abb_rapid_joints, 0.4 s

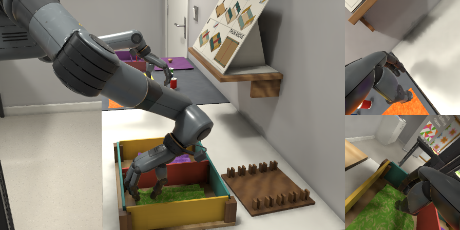R joints 17 71 -53 103 94 -94 -138, 289 -371 876, -14 3 -99, -97 21 14, 25, tips 17 26 123, 25 68 124, 6 68 124, -14 68 121. L joints 12 29 -7 90 41 -62 -17, 600 317 934, -1 0 -100, -91 41 0, 50, tips 17 -13 124, 27 -80 125, 6 -80 124, -16 -80 121. Torso joints 817. Base. Camera 39 -1104 1416, 37 84 -38, 91 -40 0
T_ROB_R: MoveAbsJ [17.4,70.7,-53.0,102.5,94.0,-94.4,-138.4], vmax, fine, tool0;
T_ROB_R: g_MoveTo 25.1;
T_ROB_R: Set_thumb [16.9,26.1,123.5];
T_ROB_R: Set_index [25.4,67.6,124.3];
T_ROB_R: Set_middle [5.6,67.8,124.3];
T_ROB_R: Set_ring [-14.5,67.9,120.9];
T_ROB_L: MoveAbsJ [12.0,29.4,-6.9,89.7,41.0,-62.2,-16.6], vmax, fine, tool0;
T_ROB_L: g_MoveTo 50.2;
T_ROB_L: Set_thumb [16.6,-13.3,123.6];
T_ROB_L: Set_index [26.6,-80.1,124.6];
T_ROB_L: Set_middle [5.6,-79.9,124.4];
T_ROB_L: Set_ring [-15.5,-79.9,121.2];
Set_torso [817.5];
Set_base [0.0,0.0,0.0];

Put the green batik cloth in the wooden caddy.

T_ROB_R: MoveAbsJ [16.8,81.9,-47.0,111.5,104.5,-91.5,-131.3], vmax, fine, tool0;
T_ROB_R: g_MoveTo 25.6;
T_ROB_R: Set_thumb [16.9,25.9,123.8];
T_ROB_R: Set_index [25.5,67.8,124.8];
T_ROB_R: Set_middle [5.6,67.8,124.8];
T_ROB_R: Set_ring [-14.8,68.0,120.9];
T_ROB_L: MoveAbsJ [11.9,29.5,-6.9,90.0,41.0,-62.3,-16.5], vmax, fine, tool0;
T_ROB_L: Set_thumb [16.5,-14.0,123.3];
T_ROB_L: Set_index [26.1,-80.2,124.6];
T_ROB_L: Set_middle [5.6,-79.9,124.0];
T_ROB_L: Set_ring [-15.8,-80.0,121.2];
Set_torso [816.6];
